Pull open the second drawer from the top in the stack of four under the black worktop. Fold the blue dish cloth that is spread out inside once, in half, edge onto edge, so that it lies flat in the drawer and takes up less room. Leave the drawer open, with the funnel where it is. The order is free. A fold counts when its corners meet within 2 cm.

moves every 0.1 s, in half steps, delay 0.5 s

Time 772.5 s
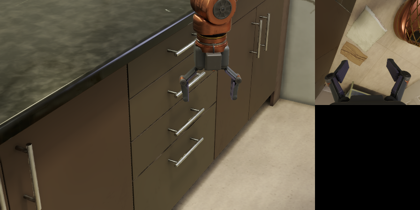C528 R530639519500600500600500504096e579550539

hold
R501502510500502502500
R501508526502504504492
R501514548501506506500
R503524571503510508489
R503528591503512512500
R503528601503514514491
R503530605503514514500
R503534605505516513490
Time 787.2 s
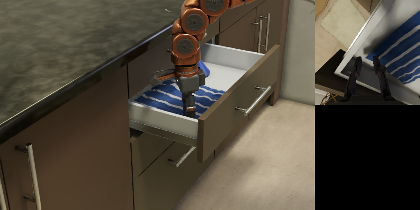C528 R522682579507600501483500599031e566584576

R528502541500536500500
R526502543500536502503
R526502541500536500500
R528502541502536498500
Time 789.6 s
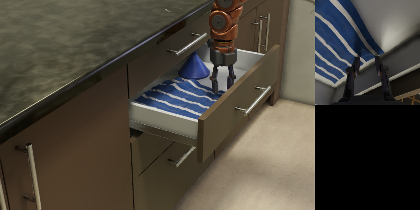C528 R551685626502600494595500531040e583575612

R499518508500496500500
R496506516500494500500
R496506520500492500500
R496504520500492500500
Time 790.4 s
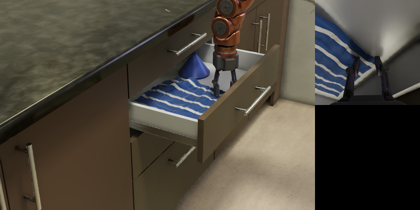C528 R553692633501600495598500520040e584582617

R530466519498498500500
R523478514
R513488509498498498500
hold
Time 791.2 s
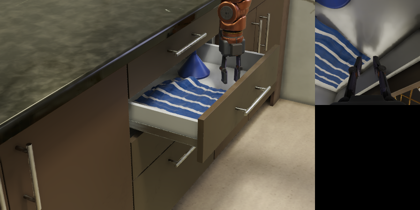C528 R559682639501600493597500525030e591573623

R505534476
R502536480500502500500
R501534486
R501528494500500502492
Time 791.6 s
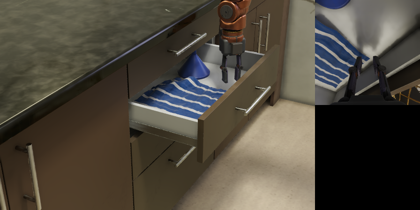C528 R559682639502600493597500525030e590573623

R496516500
R494506499500500500485
R492506497
R494506497500500498490
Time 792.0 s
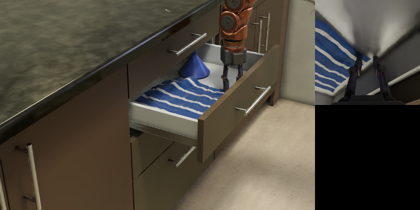C528 R560690634502600493597499523030e589579620

R494506497500500498492
R494506497500500500494
hold
hold
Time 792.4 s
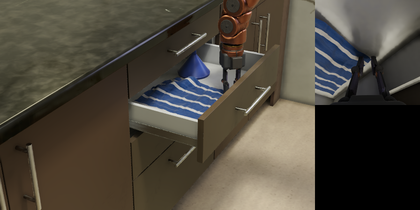C528 R558692634501600493597501523016e588580620

R502504500498500498500
hold
hold
hold
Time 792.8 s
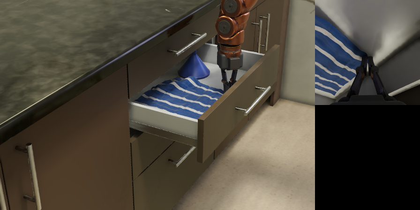C528 R556692634501600494597501523002e587581619

R496486500504498498500
R488464501510494499500
R480440500516488500500
R472426499520484498500e494446457
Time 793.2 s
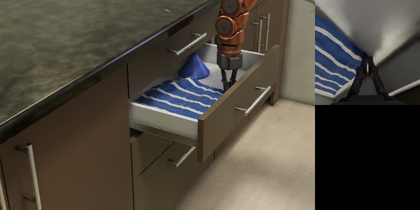C528 R556692634501600493597500523002e586581619

R461430490524478499500
R457446483524472499500
R452460479522468500500
R452470477520468500500
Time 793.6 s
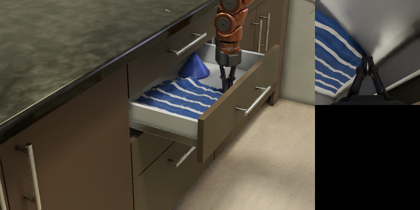C528 R555687634502600498597499526002e586578617

R452476475518468500500
R455480473518468500495
R455482469518466500500
R455486465520466498500
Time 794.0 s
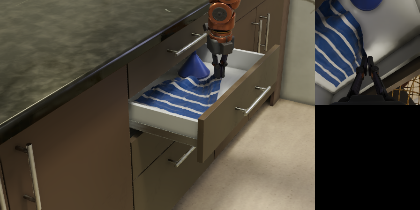C528 R547674632501599515591493542002e584568608

R457490465520468498500
R460494464519468496500
R462496462519468494500
R462498460519468494500
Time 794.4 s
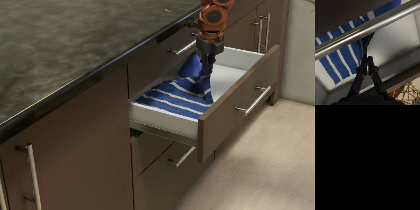C528 R537669626496596528578485561002e579565597

R464498458519468494500
R500500500500500500500
hold
hold
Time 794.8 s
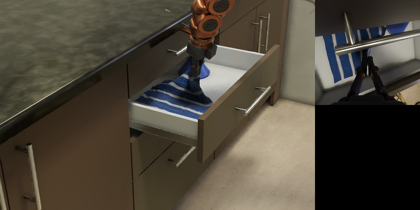C528 R527667618491591540561474575001e575566585

hold
R502500502
hold
hold
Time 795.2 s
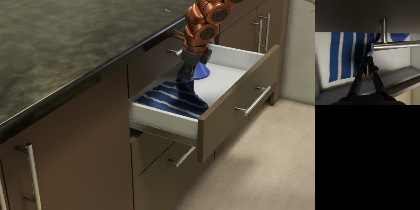C528 R524667615488589544553468578001e573569577

hold
R500498500
R496496496500496500500
R493496489500490500500
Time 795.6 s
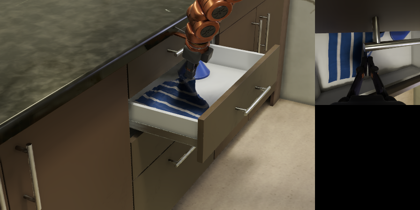C528 R524667615489589544554469578001e573568579

R492494485500488500500
R490494483500486502500
R490494485500488502500
R491496487500490502500
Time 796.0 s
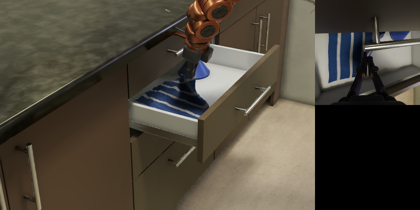C528 R524666615488589543553469579001e573568579

R495496491
R498496496498496500500
hold
R500498496500500500500
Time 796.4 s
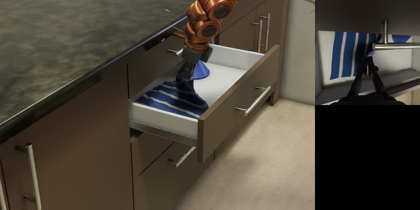C528 R522666612484589543547469583001e573567578

hold
hold
hold
hold
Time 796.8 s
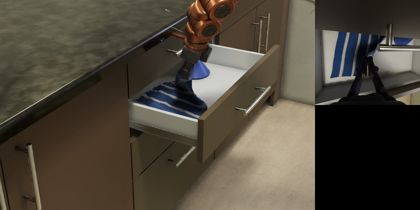C528 R521665611483589542544469584001e574566578

R505490507499502506500
R508482515499504512500
R514474520496506516500
R512470521496508518500
R514476518497508514500
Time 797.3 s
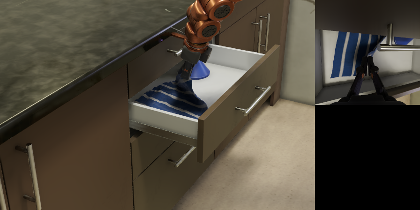C528 R521665611483589542544469584001e574566577

R511478511495506510500
R507480509495506508500
R507484507496506504500
R508486505496504502500
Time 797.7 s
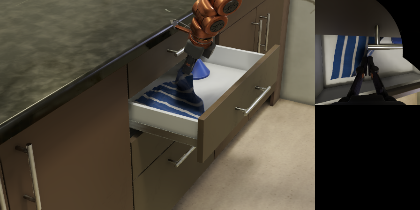C528 R523661614476588542550474583001e576562581

R508484505496504502500
R508484503496506502500
R506482503496506502500
R506482501496504502500
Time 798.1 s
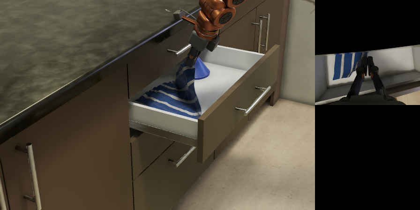C528 R525657617472587540556480581001e580556585

R506482501496504502500
hold
R500490498
hold
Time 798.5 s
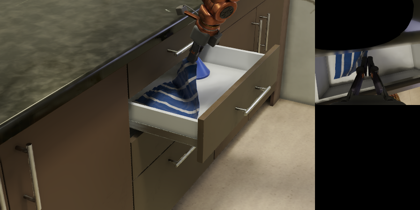C528 R526655618473588539559483579001e581553587

hold
hold
hold
R498488496
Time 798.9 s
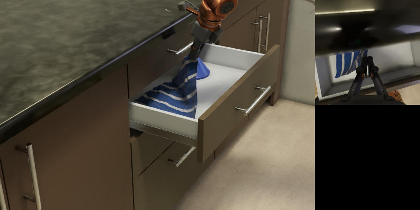C528 R527653619474589537561485578001e583551589

R498484496
R498480496
R498482496
hold
R501490494
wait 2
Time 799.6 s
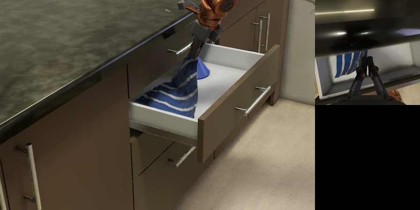C528 R527652619474589538561485578001e583550589

hold
hold
R506504499492504501500
R512516499486510503500
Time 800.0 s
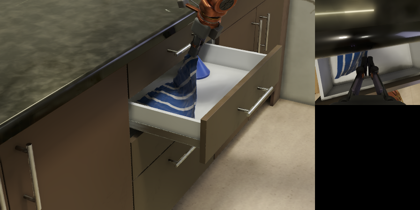C528 R527650619474589538561485578001e583549589

R520528500479516504500
R528536501473522505500
R533540508470524503500
R537538510470522501500
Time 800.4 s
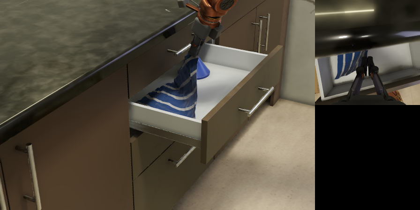C528 R527651619474589537561486578001e583549589

R539536512470522499500
R541532514470522497500
R541530516468522497500
R543530515468522497500
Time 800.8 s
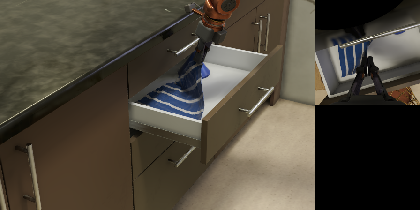C528 R532657619475594525572500570001e585551596

R543532515468520497500
R541532514470520497500
R543534515470520497500
R547538515468520497500e527540553
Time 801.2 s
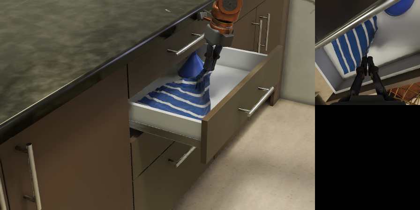C528 R540665622479597508582513556001e590556608

R547542515468520497500e520542558
R545542513468518495500e515546550
R533538508473512493500e505548531
R523534508477508490500
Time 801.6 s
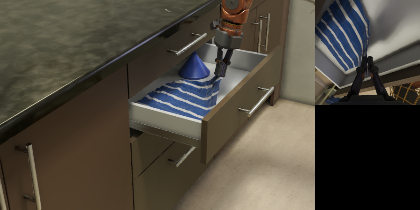C528 R550672625481597486590523536001e599565622

R515532506479504488500
R514532501481502486500
R510530503483502486500
R508524501487500489500
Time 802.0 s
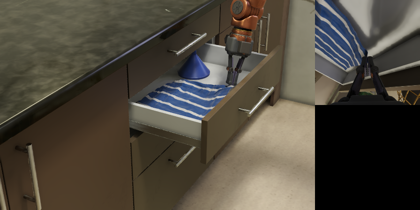C528 R558680628481593469594526520001e602571631

R504512502492500495500
hold
hold
hold
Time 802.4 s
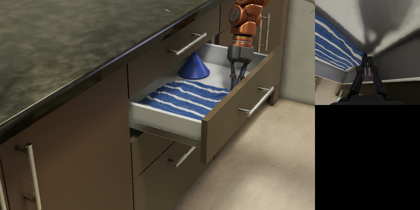C528 R562687629488589456597520514001e598582633

hold
R500500500500500498514
hold
R500500500500500500500
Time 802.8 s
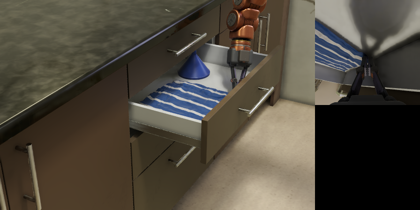C528 R562690629491587451598517513001e596589634

hold
hold
hold
hold
hold
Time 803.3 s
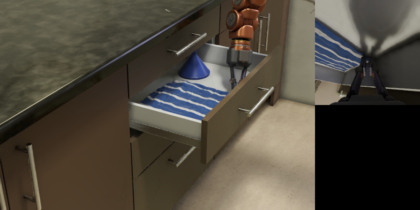C528 R562690629492587451598516513009e596589634

R502490504
R503476510
R501464512502498502500
R497456510506492503500e507462495
R490462497510484505504e498462484
R480476478515476510500e489464471
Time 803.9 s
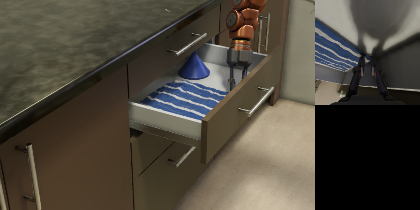C528 R563689629492587451598517513015e596588634

R474486465519470512506
R474492459519470512500
R474490463519470512503
R474490463519470512500
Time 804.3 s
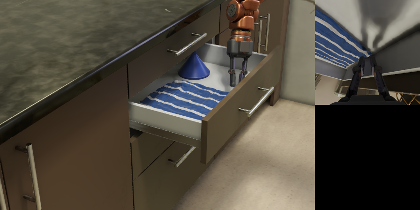C528 R562682631492588454597518517015e597583634

R472492461519470512503
R472492461519470512500
R472492459517468510500
R472496457515466510500
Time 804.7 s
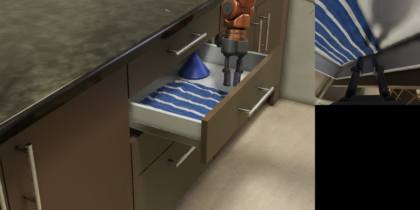C528 R557679624493593464589522539023e595575627

R472500457513466507500
R473500453514466503500
R471502453512464501503
R473506451510464501500
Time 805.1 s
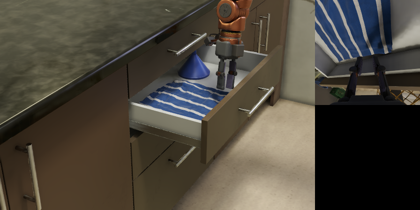C528 R551677616492597475576522561028e591569619

R471508451508464499500
R471506451508464497500
R471506451508464497500
R475508449506464497500
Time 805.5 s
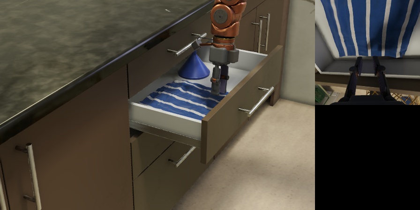C528 R544677605494599484554516583028e583567606

R473508449506464497500
R471508451508464497500
R473508449508462497500
R473508451506462497500
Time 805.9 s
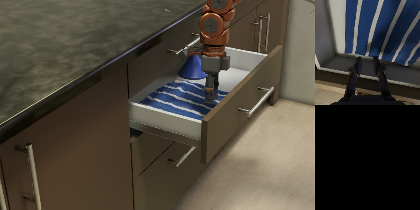C528 R538678596499599489533511594031e578569596

R477508455506468497500
R482506464506474497500
R484502476504482500500
hold
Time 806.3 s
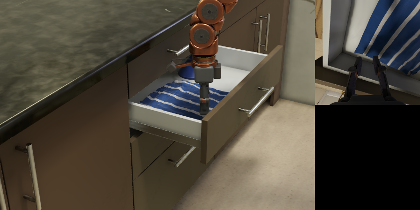C528 R532680585504600495507505600031e572574584

hold
hold
hold
hold
